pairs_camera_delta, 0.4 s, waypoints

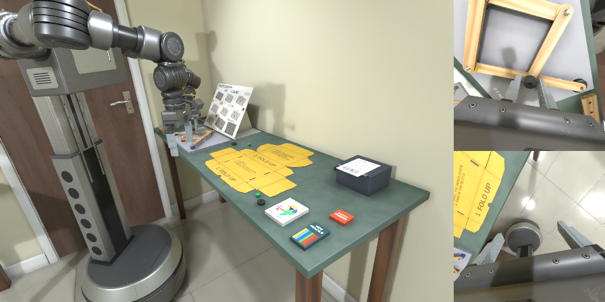R -142 -20 768, 10 92 38, -24 39 -89, 110. L -204 -136 1448, 10 92 38, -98 2 21, 33. Base. Camera 1261, -10 -92 -38

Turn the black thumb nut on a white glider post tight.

R: position x=+0 y=+0 z=+0 | L: position x=-1 y=+1 z=+0 rotation rx=-4.8 ry=-44.8 rz=-18.5 | base forward=+0 left=+0 turn_left=+0.0
